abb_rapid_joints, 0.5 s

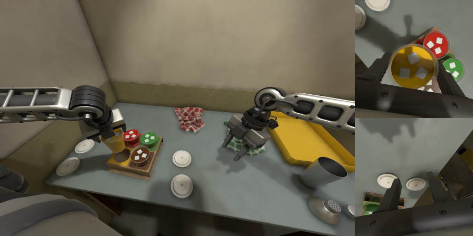R joints 91 25 -101 89 -71 76 -78, 422 -45 157, -23 20 -95, -66 -75 1, 48. L joints 32 93 -41 143 -119 91 -71, 303 378 184, 23 34 -91, 83 -56 0, 80. Torso joints 430. Base. Camera 118 33 531, 69 29 -66, 39 -92 0
T_ROB_R: MoveAbsJ [91.2,25.4,-100.6,89.4,-70.9,76.0,-78.3], vmax, fine, tool0;
T_ROB_R: g_MoveTo 48.4;
T_ROB_L: MoveAbsJ [31.9,92.6,-40.8,143.1,-118.9,90.7,-70.9], vmax, fine, tool0;
T_ROB_L: g_MoveTo 80.0;
Set_torso [429.6];
Set_base [0.0,0.0,0.0];

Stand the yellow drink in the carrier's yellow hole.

T_ROB_L: MoveAbsJ [27.3,90.5,-45.0,141.7,-126.9,87.2,-68.6], vmax, fine, tool0;
T_ROB_L: g_MoveTo 76.0;
